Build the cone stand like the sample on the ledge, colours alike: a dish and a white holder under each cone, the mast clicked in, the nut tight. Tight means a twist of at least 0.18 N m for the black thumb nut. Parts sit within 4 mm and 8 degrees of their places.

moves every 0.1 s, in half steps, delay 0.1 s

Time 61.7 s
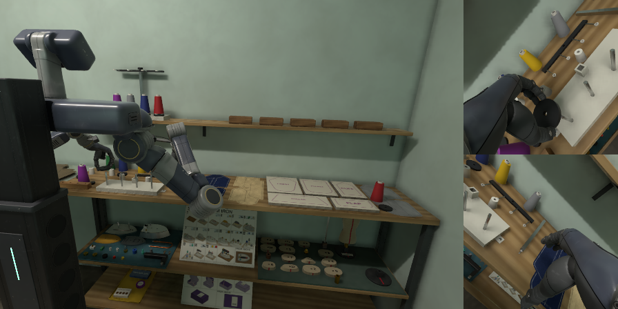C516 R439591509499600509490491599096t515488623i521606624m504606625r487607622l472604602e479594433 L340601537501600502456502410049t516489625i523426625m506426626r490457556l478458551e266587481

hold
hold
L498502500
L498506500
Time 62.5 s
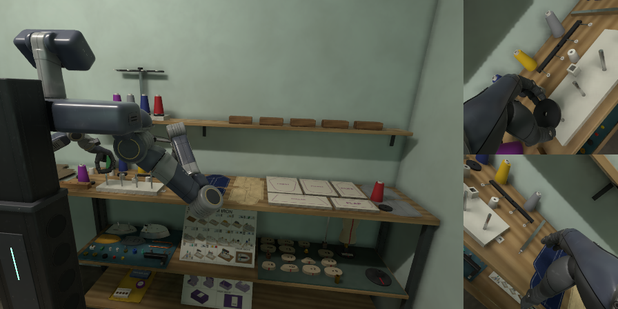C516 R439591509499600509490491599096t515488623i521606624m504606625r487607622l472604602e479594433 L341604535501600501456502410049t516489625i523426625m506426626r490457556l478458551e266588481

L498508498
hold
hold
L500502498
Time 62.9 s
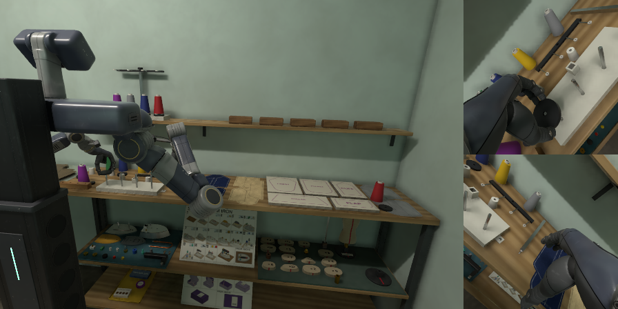C516 R439591509499600509490491599096t515488623i521606624m504606625r487607622l472604602e479594433 L341606535501600501456502410049t516489625i523426625m506426626r490457556l478458551e266589479

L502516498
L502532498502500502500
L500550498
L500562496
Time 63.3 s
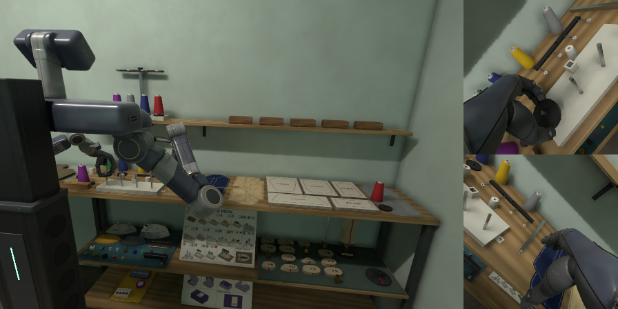C516 R439591509499600509490491599096t515488623i521606624m504606625r487607622l472604602e479594433 L342609535500600502456502410049t516489625i523426625m506426626r490457556l478458551e266591477

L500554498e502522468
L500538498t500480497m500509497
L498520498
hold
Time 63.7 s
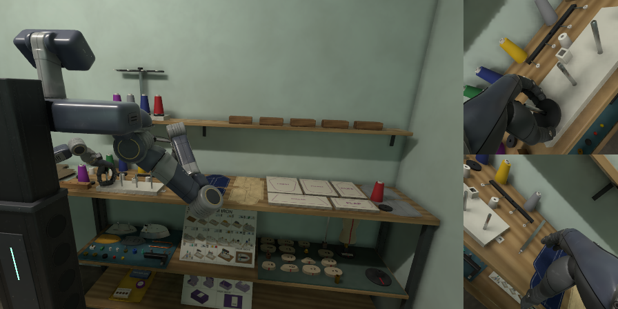C516 R439591509499600509490491599096t515488623i521606624m504606625r487607622l472604602e479594433 L342621535500600502456502410049t516489625i523426625m506426626r490457556l478458551e267596471

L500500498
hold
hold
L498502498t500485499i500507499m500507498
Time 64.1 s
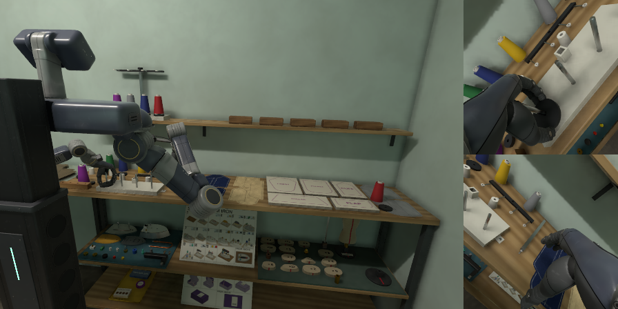C516 R439591509499600509490491599096t515488623i521606624m504606625r487607622l472604602e479594433 L342621535500600502456502410049t515489624i523426625m506426625r490457556l478458551e267597470

Lt500495500i500502500m500502500
Lt500501500i500499500m500499500
L496496500t500502500i500498500m500498500
L484470502500506500500t500503500i500497500m500497500
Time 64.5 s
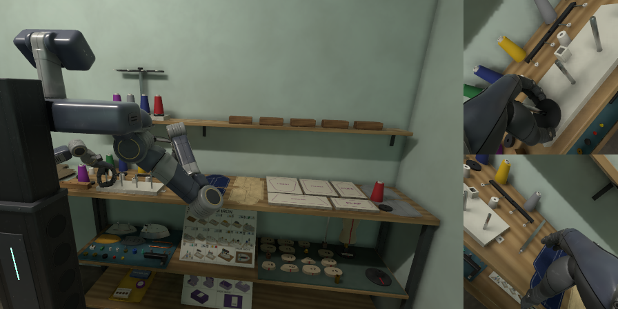C516 R439591509499600509490491599096t515488623i521606624m504606625r487607622l472604602e479594433 L342622535500600502456502410051t515490624i524425626m507425626r490457556l478458551e267597470

L464444506500512500500t500504500i500496500m500496500
L436446515500520500500t500508500i500487500m500486500r500500503l500501504
L414462527500524500500t500504500m500488500r500501504l500501503
L402474533500526500500t500501500r500502507l501502506e458460468
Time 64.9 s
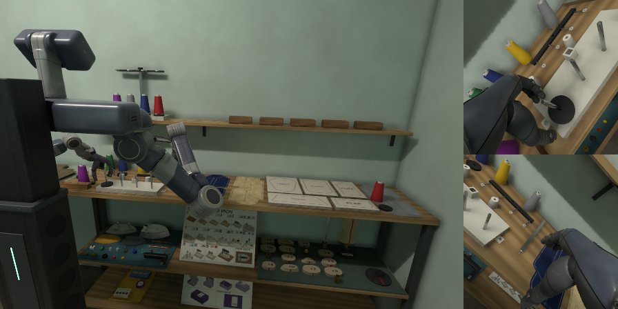C516 R439591509499600509490491599096t515488623i521606624m504606625r487607622l472604602e479594433 L334613537500600502448501414061t515495624i524419626m507419626r490457556l478459551e262591470

L400482535500528500500r500501504l500500503
L400488539500528500500r500500504l500500503
L404496543500530500500t500499500r500500502l500500502
L412510553500530500500r500500502
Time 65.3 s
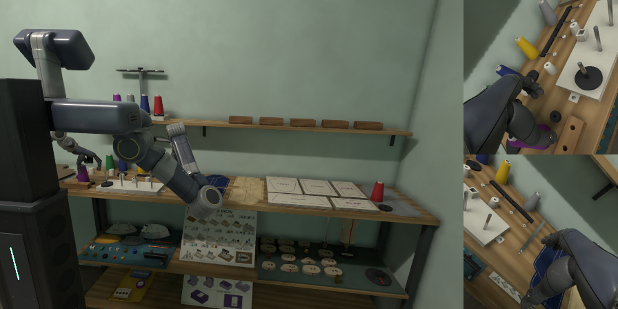C516 R439591509499600509490491599096t515488623i521606624m504606625r487607622l472604602e479594433 L312609545500600501432501426071t515496624i524411626m507411626r490459563l478460556e255584465

L421522563502530500500r500500502
L431534569502532500500r500500502l500500501
L439542573500530500500r500501501e519474572
L449550572500528502500r500501501e529474578
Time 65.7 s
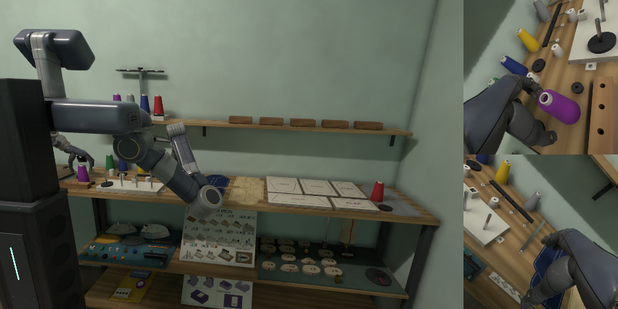C516 R439591509499600509490491599096t515488623i521606624m504606625r487607622l472604602e479594433 L296612557501600501419502441070t515496624i524411626m507411626r490459565l478460558e256580473

L455556564502526502500l501501501e539480578
L472540540502516500500e530486554
hold
hold
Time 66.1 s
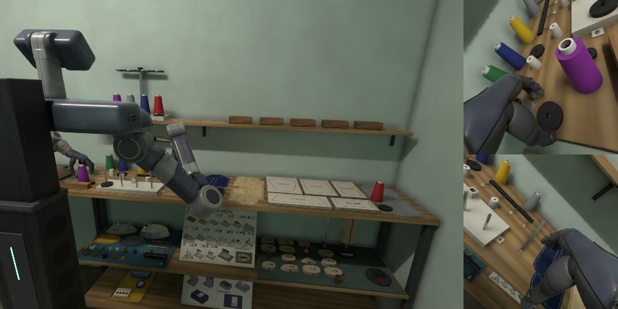C516 R439591509499600509490491599096t515488623i521606624m504606625r487607622l472604602e479594433 L286623572502600501409502459070t515496624i524411626m507411626r490460566l479461559e263575488

L498500496500500502500
hold
hold
L502512498t500497500i500502500m500502500
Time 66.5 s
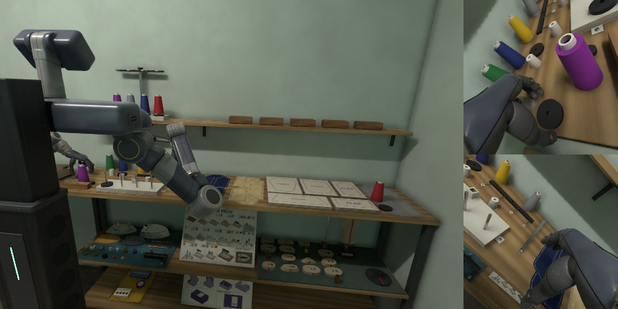C516 R439591509499600509490491599096t515488623i521606624m504606625r487607622l472604602e479594433 L285624572502600501408502460070t515496624i524411626m507411626r490460566l479461560e263575489

L502522496t500495500i500504500m500505500
L502516496t500495500i500504500
Lt500495500i500504500m500505500
Lt500495500i500504500m500505500
